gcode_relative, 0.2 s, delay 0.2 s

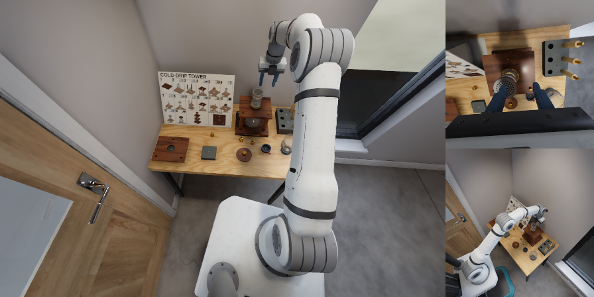R 720 153 300, 2 0 -100, 19 -98 1, 50. Camera -12 169 844, 50 14 -85, 27 -96 0

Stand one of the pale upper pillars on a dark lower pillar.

G91 G1 X22.5 Y-37.3 Z-22.2 A0.0 B-1.4 C0.0 S38.4
